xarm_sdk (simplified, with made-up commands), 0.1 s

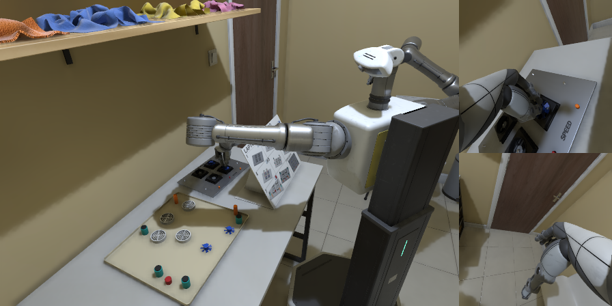R 424 -524 362, 0 0 -100, 100 0 0, 104, tips 9 -10 133, 25 112 135, 7 113 135, -11 113 131. L 597 336 49, 1 0 -100, -100 5 -1, 0, tips 18 -44 133, 25 -59 135, 7 -59 134, -11 -43 70. Base. Camera -538 856 819, 78 -38 -49, -46 -89 -5
right.set_servo_cartesian([423.7, -524.0, 361.6, 180.0, -0.2, 90.0])
right.set_gripper_position(850)
right.move_thumb(8.8, -10.0, 133.1)
right.move_index(24.9, 112.2, 134.9)
right.move_middle(6.5, 112.7, 135.3)
right.move_ring(-11.4, 113.1, 131.3)
left.set_servo_cartesian([597.3, 336.4, 48.8, -179.7, 0.3, -93.0])
left.set_gripper_position(0)
left.move_thumb(17.6, -44.1, 132.6)
left.move_index(25.0, -58.8, 135.0)
left.move_middle(6.5, -58.8, 133.8)
left.move_ring(-10.6, -43.4, 70.4)
base.move(0.0, 0.0, 0.0)

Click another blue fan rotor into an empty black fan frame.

right.set_servo_cartesian([425.4, -523.1, 362.1, 180.1, -0.1, 90.0])
left.set_servo_cartesian([595.8, 336.4, 30.1, -180.1, 0.2, -92.9])
left.move_thumb(18.6, -56.1, 127.6)
left.move_index(23.6, -52.5, 132.3)
left.move_middle(6.6, -52.8, 131.9)
left.move_ring(-10.6, -43.4, 67.4)
